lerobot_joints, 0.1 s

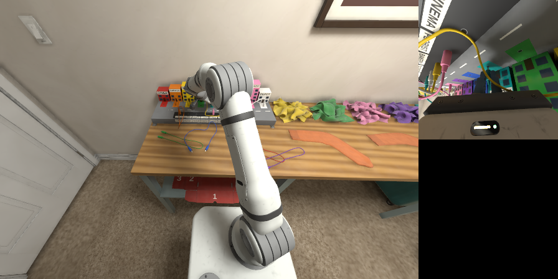R joints -23 39 83 -53 49 97, 740 145 71, 51 -44 -74, 65 76 0, 11. Torso joints 350. Base. Camera 1 151 578, 65 1 -76, 2 -100 0
{"j1.pos": -23.2, "j2.pos": 39.5, "j3.pos": 83.3, "j4.pos": -52.6, "j5.pos": 49.3, "j6.pos": 96.5, "grip.pos": 10, "t1.pos": 350.2, "forward.pos": 0.0, "left.pos": 0.0, "turn_left.pos": 0.0}

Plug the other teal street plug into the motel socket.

{"j1.pos": -23.1, "j2.pos": 40.1, "j3.pos": 83.5, "j4.pos": -53.2, "j5.pos": 48.7, "j6.pos": 97.5, "grip.pos": 0, "t1.pos": 350.1, "forward.pos": -0.1, "left.pos": 0.0, "turn_left.pos": 0.0}
